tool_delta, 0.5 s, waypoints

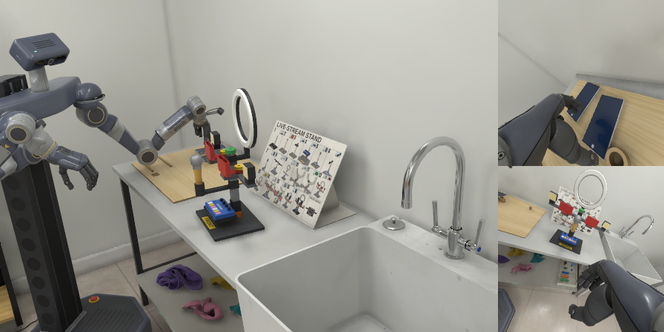R -544 556 1403, -3 98 17, 98 0 18, 40, tips 15 19 125, 21 75 125, 4 74 125, -13 75 121, -28 77 110. L -253 739 2277, 0 100 0, -2 0 -100, 85, tips 15 3 124, 23 -97 125, 6 -97 125, -10 -41 66, -22 -39 60. Base. Camera 828, -3 36 93, 100 8 0

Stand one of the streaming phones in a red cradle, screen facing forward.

R500500500500500500500t500500500i500500501r500501500l500500500 L489401501501500459499t500500500i500500500m500500500r500500500l500500500 B500500500
